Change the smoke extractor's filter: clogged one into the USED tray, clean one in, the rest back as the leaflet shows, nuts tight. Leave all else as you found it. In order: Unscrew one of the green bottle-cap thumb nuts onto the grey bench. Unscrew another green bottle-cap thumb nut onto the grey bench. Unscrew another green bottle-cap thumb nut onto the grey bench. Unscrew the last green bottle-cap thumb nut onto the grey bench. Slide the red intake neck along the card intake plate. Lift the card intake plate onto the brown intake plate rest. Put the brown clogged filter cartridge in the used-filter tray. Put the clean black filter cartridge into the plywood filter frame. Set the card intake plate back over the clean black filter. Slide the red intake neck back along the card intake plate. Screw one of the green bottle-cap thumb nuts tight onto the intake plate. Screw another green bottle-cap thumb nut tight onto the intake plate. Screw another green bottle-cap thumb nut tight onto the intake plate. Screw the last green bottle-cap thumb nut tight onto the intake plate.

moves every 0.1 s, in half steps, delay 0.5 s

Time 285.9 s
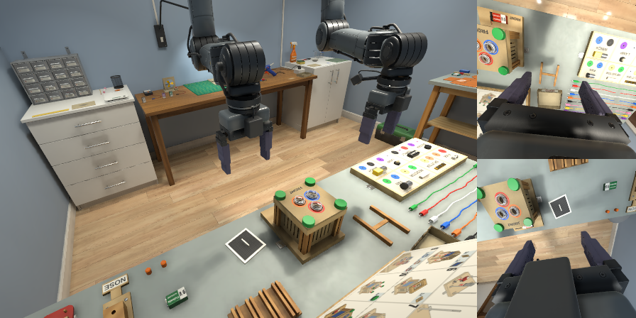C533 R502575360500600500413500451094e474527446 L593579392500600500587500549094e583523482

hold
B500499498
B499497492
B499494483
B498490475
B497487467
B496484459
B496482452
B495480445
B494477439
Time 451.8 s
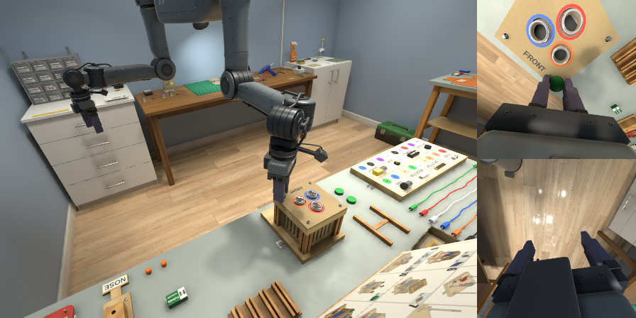C533 R338601478500600500424500565094e409553534 L525609370500600500438500421029e497552445

L500500500500524500500
hold
hold
hold
L500500500500490500500
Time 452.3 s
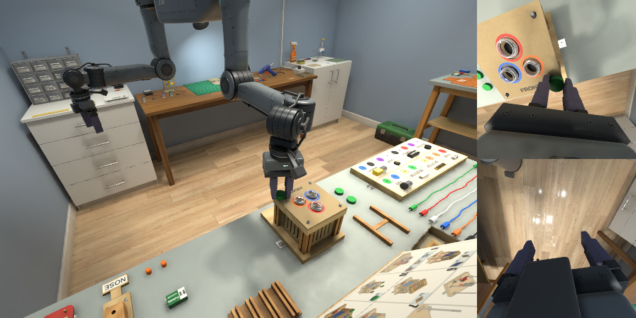C533 R337601479500600500424500565094e409553534 L524609369500600500400500505029e497552445

L500500500500450500500
L499500502500406500500
L499500502500386500500
L500502500500384500500
L501500498500382500500
L500500500500382500500
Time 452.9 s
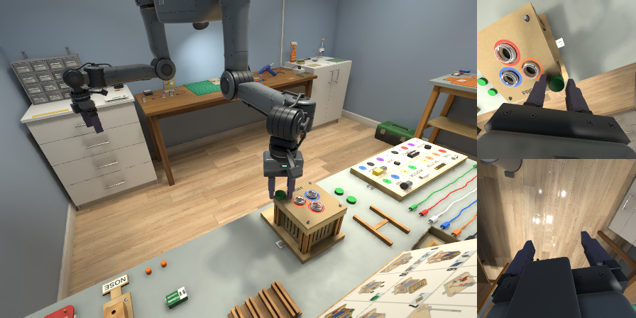C533 R337601478500600500424500565094e409553534 L525609369500600500400500499039e497552446

L499500502500384500500
L500500500500384500500
L500500500501382498500
L500498500501382498500
L500500500500384500500
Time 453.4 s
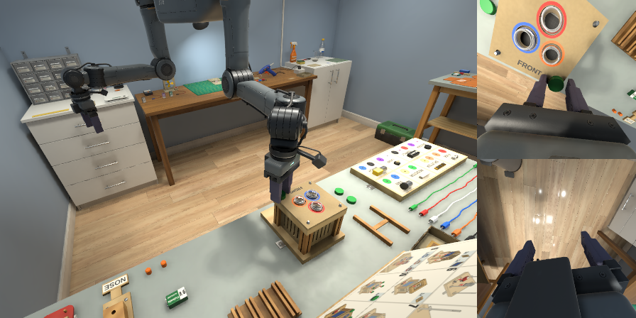C533 R338601478500600500424500565094e409553534 L525610369500600500453500412039e498552452

L501500498500384500500
L501500498500382500500
L502500501500382500500
L499500502500384500500
L500500500500384500500
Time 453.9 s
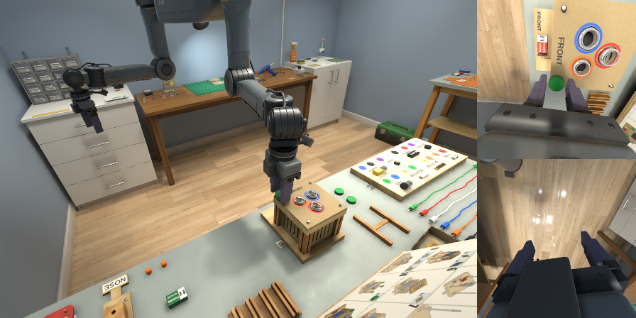C533 R337601479500600500424500565094e409553534 L525609370500600500559500419039e500553456

L501500498500382500500
L500500500501382498500
L500500500501384498500
L500500500500384500500
L500500500499382502500
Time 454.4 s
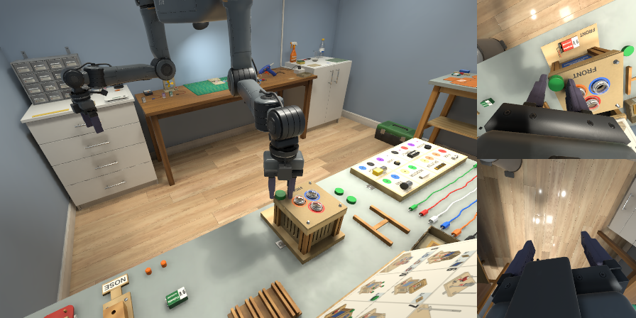C533 R337601479500600500424500565094e409553534 L524609370500600500599500517039e502553457

L500500500500382500500
L500500500500382500500
L500500500500382500500
L500500500500384500500
L500500500502384501500e510498489
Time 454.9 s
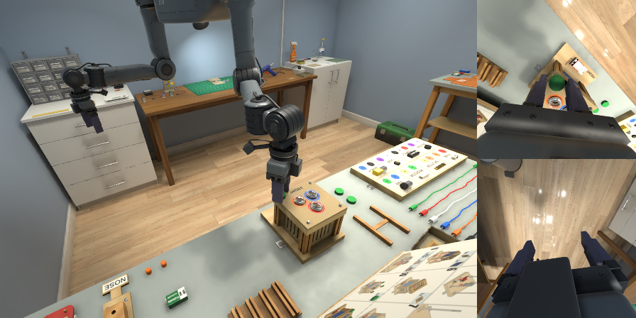C533 R338601479500600500424500565094e409553534 L525610369500600500528500596039e506552453

L500500500502384501500e503500499
L499500502500382500500e501500503
L500500500500382500500e500500500
L500500500500392500480e501500498
L500500500500434500500
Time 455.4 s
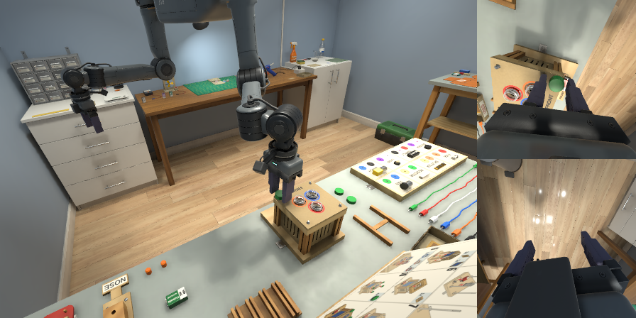C533 R337601478500600500424500565094e409553534 L525609369500600500426500567039e510552448

L500500500500476500500
hold
hold
hold
hold
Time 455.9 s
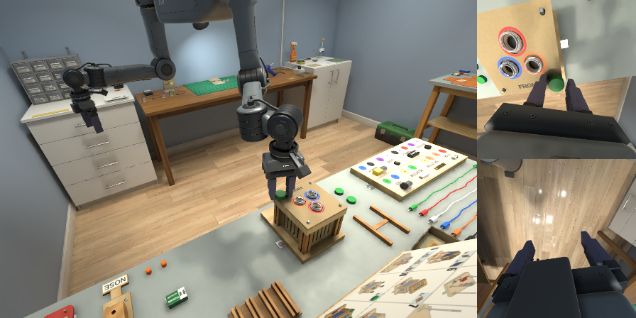C533 R338601478500600500424500565094e409553534 L524609370500600500405500470039e510552448

hold
L500500500500550500500
L500500500500600500500
L500500500500616500500
L500500500500616500500
L500500500500618500500
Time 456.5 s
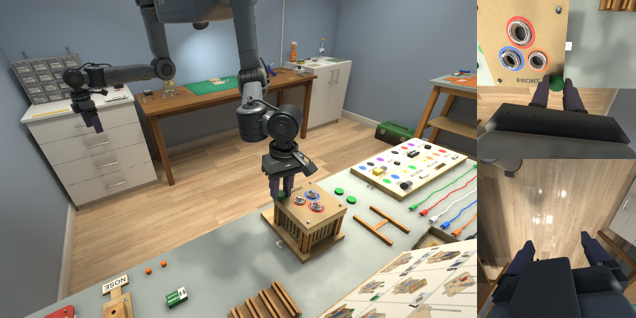C533 R338601479500600500424500565094e409553534 L525609370500600500406500466029e510552448

L500500500500618500500
L500500500500618500500
L501500498500618500500
L501500498500616500500
L501500498500616500500
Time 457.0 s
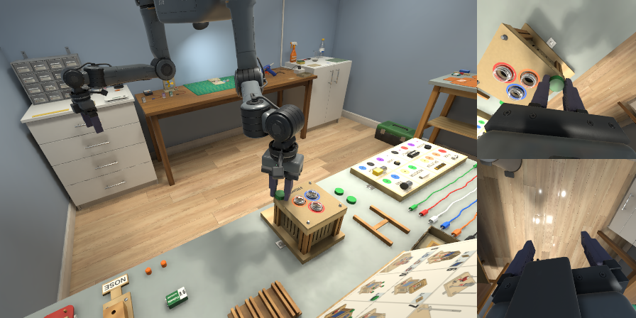C533 R337601479500600500424500565094e409553534 L524610370500600500423500564029e506552453

L501500498500618500500
L501500498500618500500
L501500498500618500500
L501500498500616500500
L501500498500616500500
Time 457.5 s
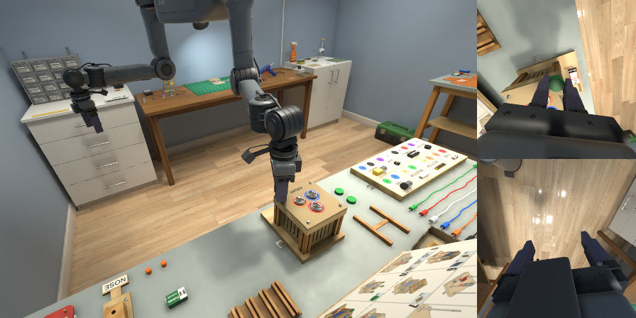C533 R337601479500600500424500565094e409553534 L524610370500600500523500597029e503553457

L501500498500618500500
L501500498500618500500
L501500498500618500500
L499500497500618500500
L499500497500616500500e494498471
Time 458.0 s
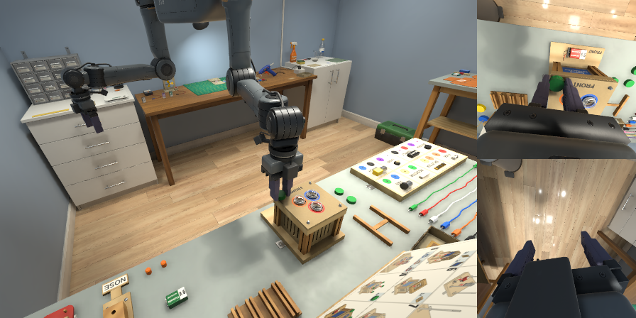C533 R337601479500600500424500565094e409553534 L524610370500600500598500522029e500553457

L499500497500616500500
L499500497500618500500
L499500497500618500500
L499500497500618500500
L498500499500618500500e499498484
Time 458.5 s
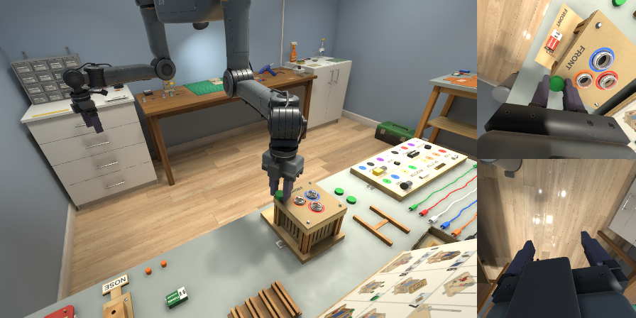C533 R338601479500600500424500565094e409553534 L525610370500600500562500422029e498552452

L498500499500616500500e500500496
L498500499500616500500e499500497
L500500500500618500500e500500500
L500500500500618500500e500500500
L500500500500608500510
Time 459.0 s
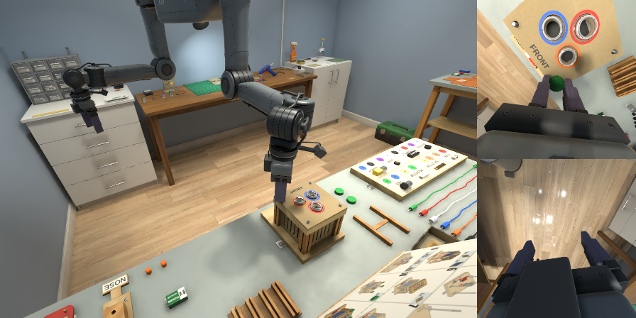C533 R338601478500600500424500565094e409553534 L525610370500600500456500410029e497552445

L500500500500568500500e498500495
hold
hold
L500500500500500500500
L500500500
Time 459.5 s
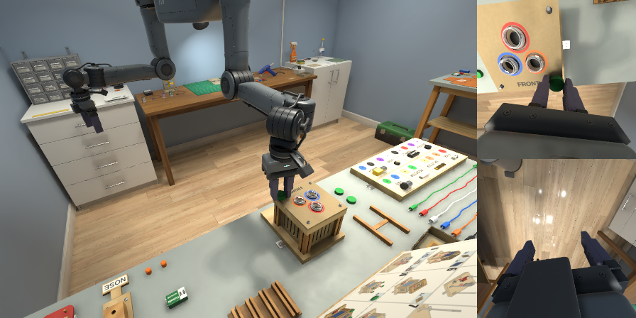C533 R338601479500600500424500565094e409553534 L525610370500600500400500496029e497552444

L500500500500492500500
L500500500500450500500
L500500500500406500500
L500500500500386500500
L500500500500382500500
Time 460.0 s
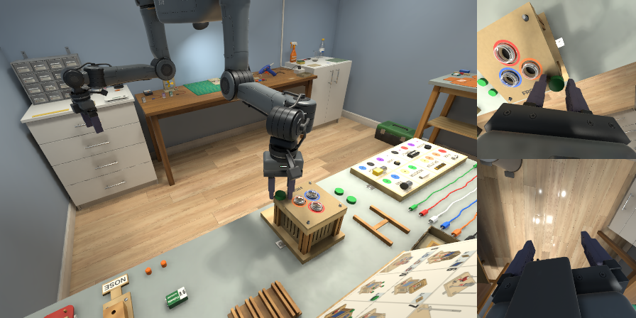C533 R337601479500600500424500565094e409553534 L525610370500600500400500507039e497552444

L500500500500382500500
L500500500498384499500
L500500500501384498500
L500500500500382500500
L500500500500382500500
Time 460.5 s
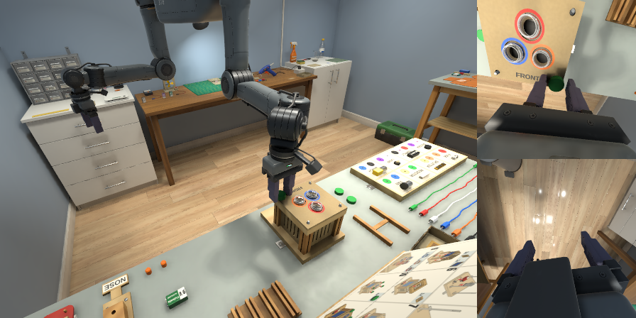C533 R337601478500600500424500565094e409553534 L525610370500600501427500432039e497552449

L499500502500384500500
L500500500500384500500
L501500498500382500500
L501500498501382498500
L500500500501384498500
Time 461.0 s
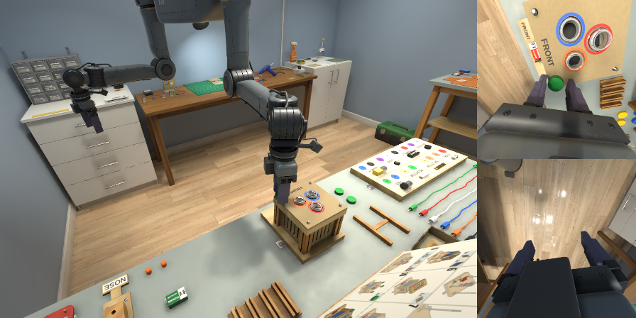C533 R337601478500600500424500565094e409553534 L525610370500600500529500404039e498553455

L499500502500384500500
L500500500500384500500
L500500500500382500500
L503500499500382500500
L500500500500384500500
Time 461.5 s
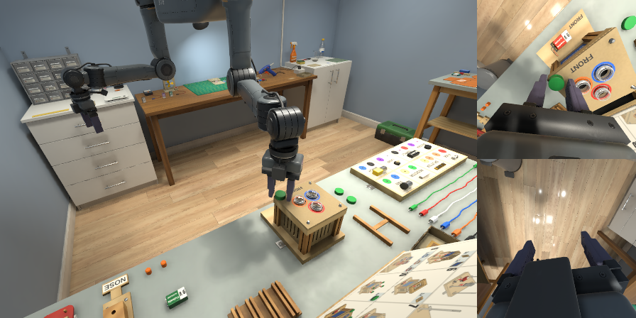C533 R338601478500600500424500565094e409553534 L525610369500600500599500484039e502553457

L500500500500384500500
L500500500500382500500
L500500500500382500500
L500498500500384500500
L500500500500384500500
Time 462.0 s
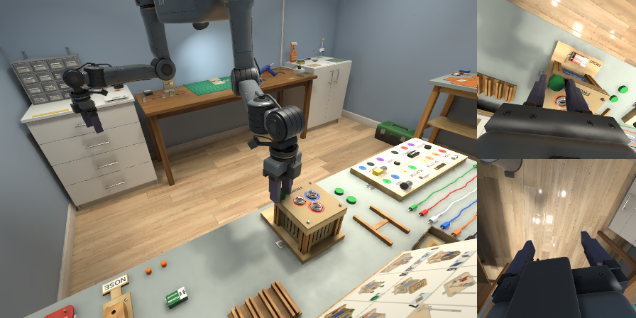C533 R338601479500600500424500565094e409553534 L524610369500600500558500582039e505553455

L500500500500382500500
L500500500502382501500e509498486
L500500500500384500500e504498497
L499502502500384500500e499500502
L500500500500384500500e499500502
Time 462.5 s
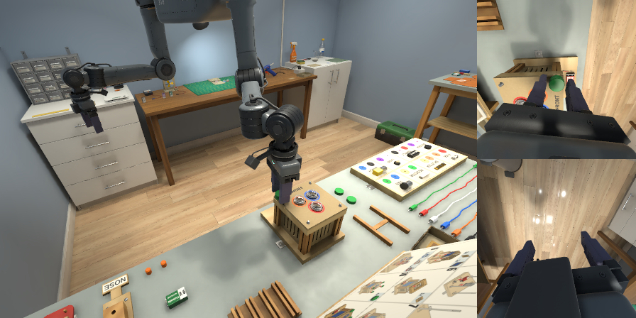C533 R338601479500600500424500565094e409553534 L525610369500600500452500588039e508552450

L500498500500392500480e503500499
L500500500500432500500
L500502500500476500500
hold
hold
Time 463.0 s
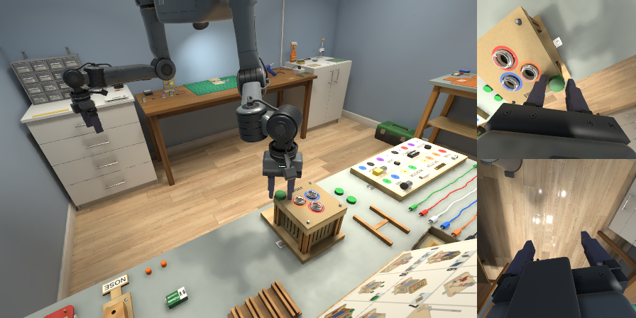C533 R337601479500600500424500565094e409553534 L524610370500600500400500496039e510552448

hold
hold
hold
L500500500500550500500
L500500500500598500500
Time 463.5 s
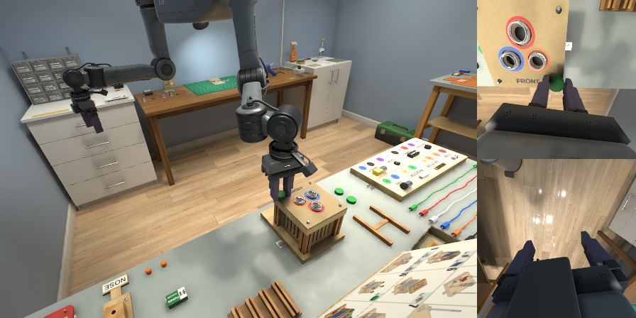C533 R337601479500600500424500565094e409553534 L525610369500600500406500466029e510552448

L500500500500616500500
L500500500500618500500
L500500500500618500500
L500500500500618500500
L500500500500618500500
L503500499500616500500
L503500499500616500500
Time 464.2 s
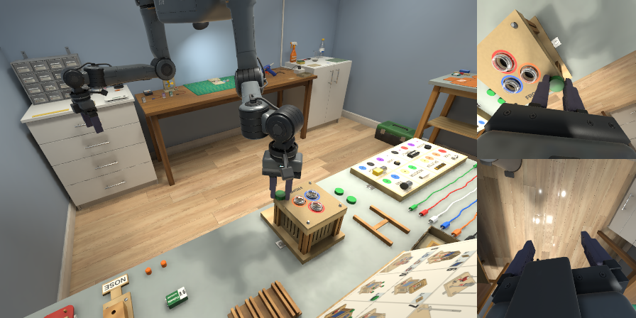C533 R337601479500600500424500565094e409553534 L524610370500600500411500545029e507552452

L501500498500616500500
L501500498500618500500
L501500498500618500500
L501500498501618498500
L501500498501616498500
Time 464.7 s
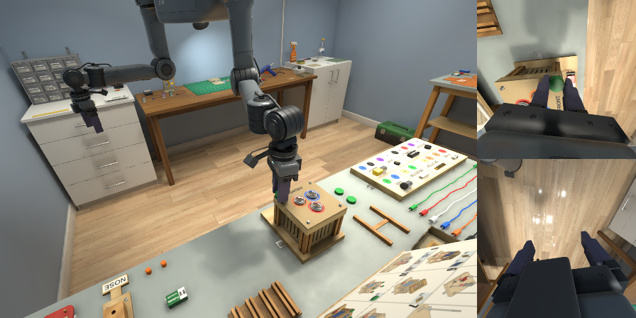C533 R337601479500600500424500565094e409553534 L524610370500600500501500600029e503553456

L501500498500616500500
L501500498500618500500
L501500498500618500500
L501500498500618500500
L499500497500618500500
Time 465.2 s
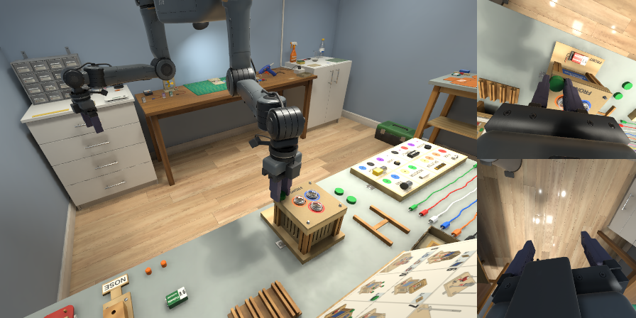C533 R338601479500600500424500565094e409553534 L524610370500600500590500543029e500553457

L499500497500616500500e497500474
L499500497500616500500
L499500497500618500500
L499500497500618500500
L499500497500616500500
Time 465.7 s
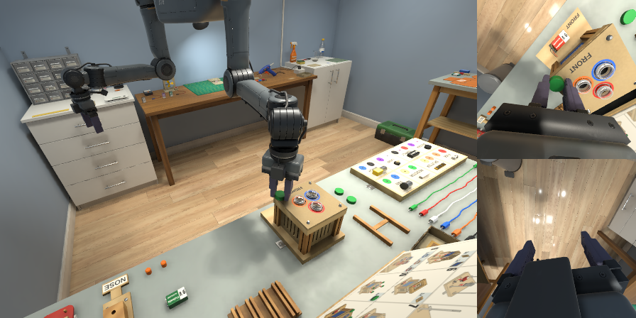C533 R338601479500600500424500565094e409553534 L525610370500600500578500437029e498553453

L498500499500618500500e498498481
L498500499499618502500e499498493
L498500499499618502500e499498497
L500500500500620500500e500500500
L500500500500622500500e500502500
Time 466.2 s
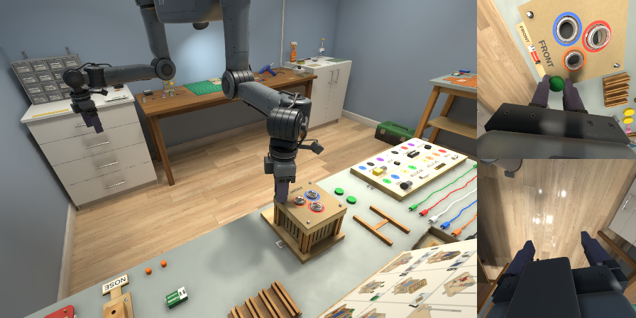C533 R338601479500600500424500565094e409553534 L525610370500600500478501402029e498552446

L500500500500614500510
L500500500500572500500
hold
hold
hold
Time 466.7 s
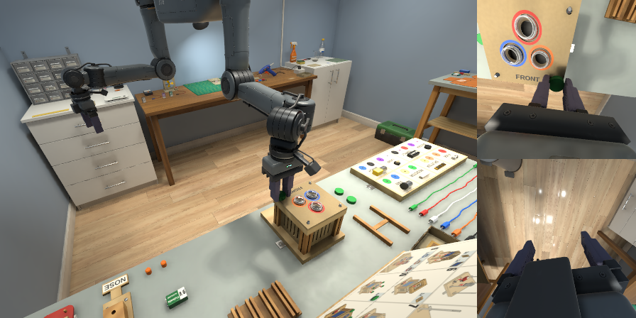C533 R337601479500600500424500565094e409553534 L525610370500600500403500475030e497552445

L500500500500502500500
hold
hold
L500488500e484500506
L504474502500492500500e469498505
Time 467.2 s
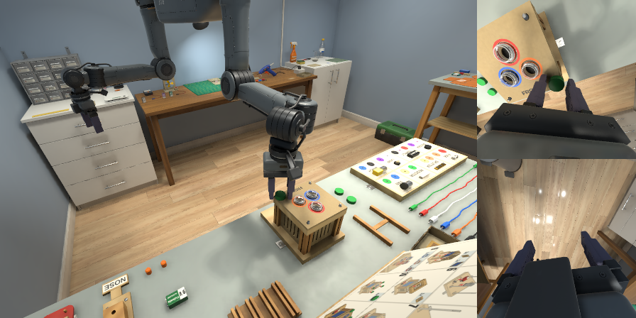C533 R337601479500600500424500565094e409553534 L525610370500600500400500506039e497552443

L519470511500456500500
L540474524500418500500
L561484539500400500500
L573494547500396500500
L580500550501398498500
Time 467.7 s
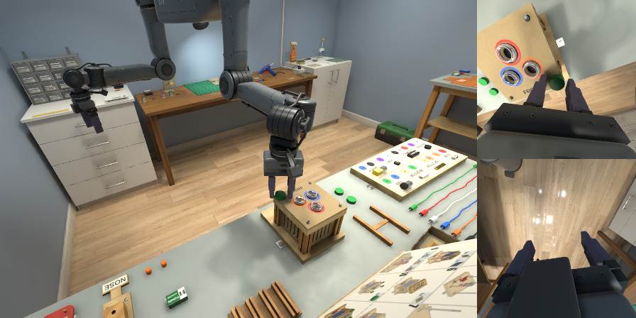C533 R338601479500600500424500565094e409553534 L525607370500600500400500505039e494552444

L581500548501398498500
L581500548501398498500
L579500547500398500500
L578500549500398500500
L580500550501398498500
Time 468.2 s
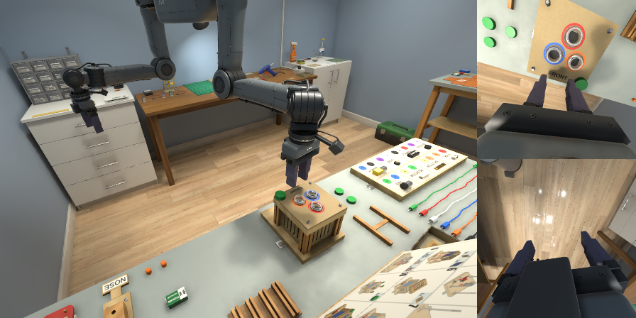C533 R337601479500600500424500565094e409553534 L541604380499600500434500425039e492552448

L580502550501398498500
L579508547501398498500
L568528542501398498500
L560550536501398498500
L542572527500398500500
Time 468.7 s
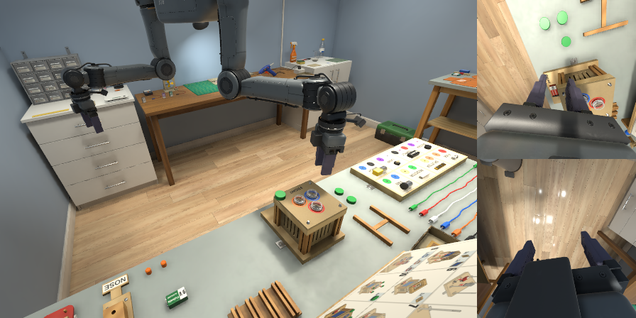C533 R337601478500600500424500565094e409553534 L563604393499600500526500403039e496552450

L527582518500398500500
L515584510501398498500
L509582504501396498500
L502568501500398500500
L498550499500406500500
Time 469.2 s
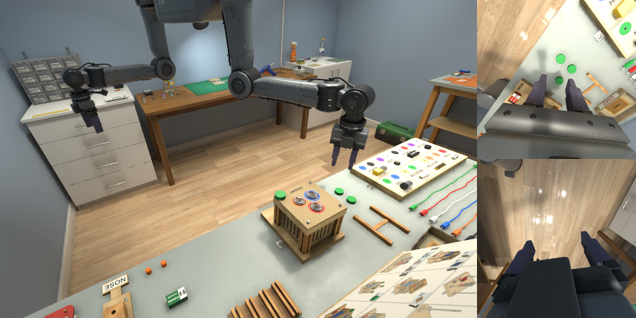C533 R338601479500600500424500565094e409553534 L581614404499600500595500468039e505552452

L498526499501440498500
hold
hold
hold
L501512498
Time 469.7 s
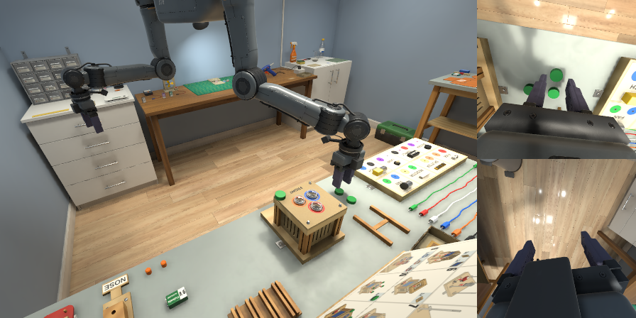C533 R337601478500600500424500565094e409553534 L584634405499600500580501560039e508552445

L500522500
L500524500
L500520500
L502514501
L502508501500500500480
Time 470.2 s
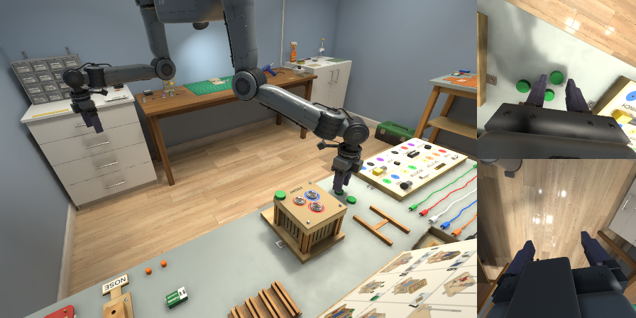C533 R337601479500600500424500565094e409553534 L583636405500600500575500567039e508552444

L500504500
hold
hold
hold
hold
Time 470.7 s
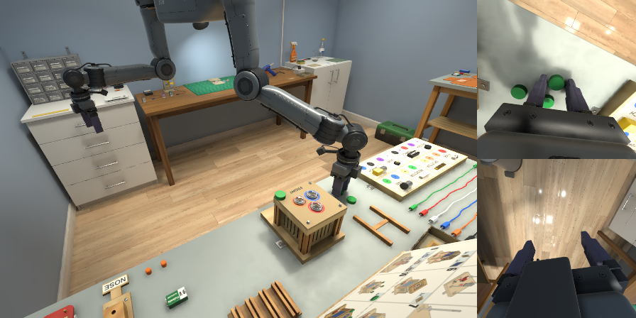C533 R338601479500600500424500565094e409553534 L584641405500600500575500566039e509551442

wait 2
L500472500500468500500
L500440500500434500500
L498412495500422500500
L495396491502422501500
L492390480502424501500
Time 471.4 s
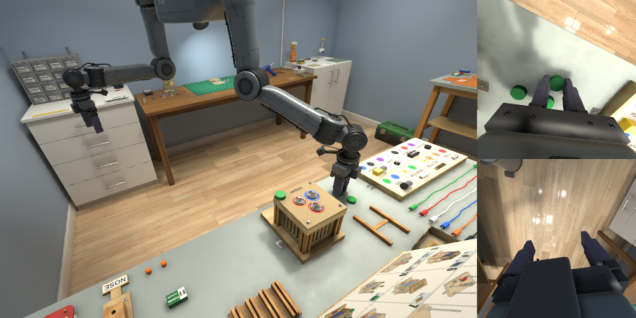C533 R337601479500600500424500565094e409553534 L584641405500600500575500566029e509551442

L487394467499424502500
L472418442499422502500
L461444419499422502500
L453472404499422502500
L452492397499422502500e524488445
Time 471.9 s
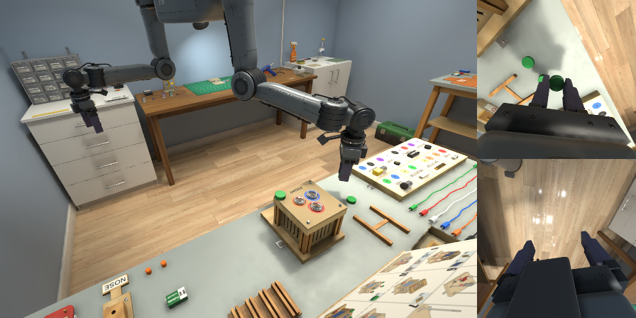C533 R337601479500600500424500565094e409553534 L583617403501600500516499599029e509552447

L452500397502424501500e505490434
L454500402500424500500e494488430
L461502416498422499500e486488433
L467508431498422499500e479488439
L478516454500422500500e475490450
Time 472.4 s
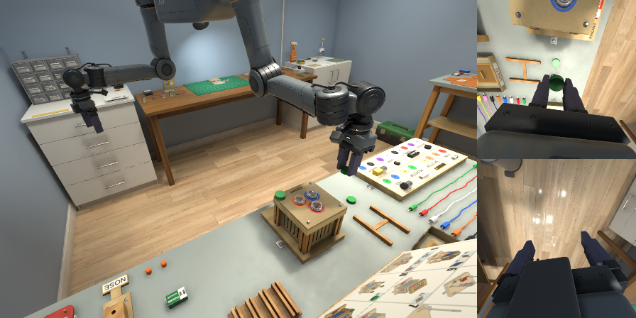C533 R338601479500600500424500565094e409553534 L572604381500600500445500584029e522549444

L486520473500428500500e474492463
L496512489500456500500e483496481
L499504497
hold
L499500502500500500500
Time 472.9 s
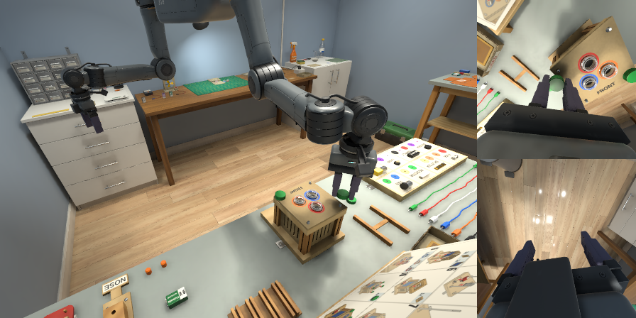C533 R337601478500600500424500565094e409553534 L563606360500600500403500525029e518546427

hold
L500504500500496500500
L502506501500490500500
L500506500500480500500
L500504500500468500500e495500497
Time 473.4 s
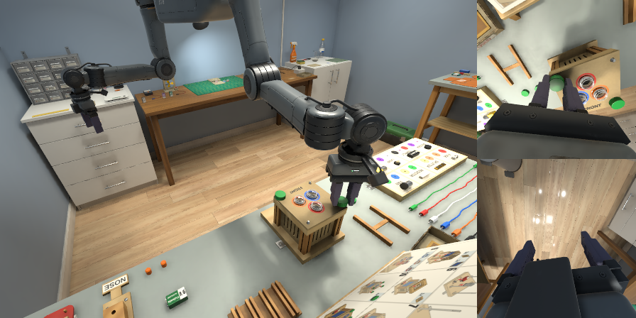C533 R337601479500600500424500565094e409552534 L562607359500600500400500506029e516545424

L500504500500452500500e496502500
L501504503500440500500e496502498
L500504500500432500500e495498493
L500506500500434500500e493498492
L500504500501458498500
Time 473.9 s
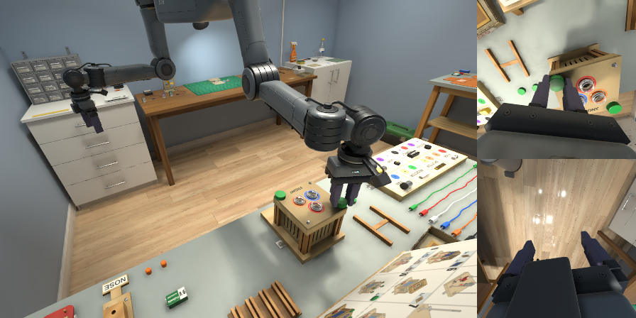C533 R337601478500600500424500565094e409552534 L562608359500600500400500490029e515545423

hold
hold
L499502502500548500500
L499502502500598500500
L499502502500616500500
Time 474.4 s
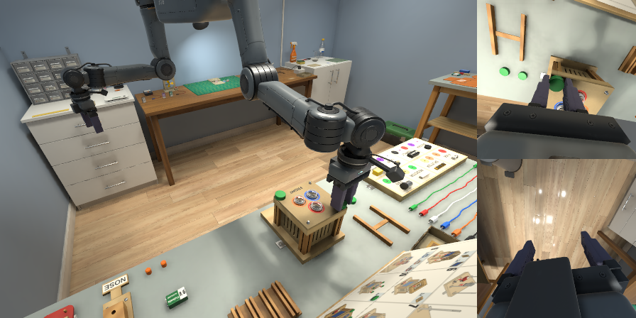C533 R338601478500600500424500565094e409553534 L562609359500600500419500442029e514545422

L501502503500620500500
L501502503500622500500
L501502503500622500500
L501502503500620500500
L502502501501620498500
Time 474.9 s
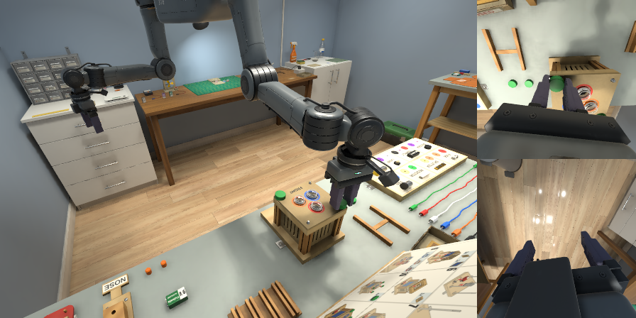C533 R338601479500600500424500565094e409553534 L562609359500600500400500493029e514547427

L502502501501620498500
L502502501500622500500
L502502501500622500500
L502502501500620500500
L502502501500620500500
